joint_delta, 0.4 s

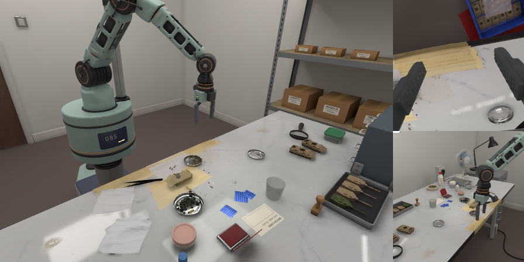R joints -17 36 17 98 -13 48 39, 524 274 106, 0 0 -100, 0 100 0, 80. Torso joints 36. Camera 1164 -354 484, -66 60 -44, 66 75 2

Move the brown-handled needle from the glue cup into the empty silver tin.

R518503456496527489578460
